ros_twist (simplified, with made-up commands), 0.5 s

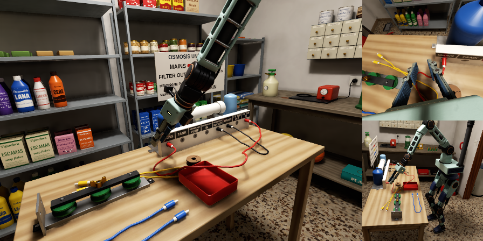R 671 99 110, 60 7 -79, 12 -99 0, 32. Camera 182 513 379, 64 -70 -30, -75 -66 -4

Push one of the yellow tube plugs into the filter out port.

twist: {linear: {x: 0.069, y: 0.222, z: -0.014}, angular: {x: -0.02, y: 0.09, z: 0.91}}
gripper: {position: 0.036}
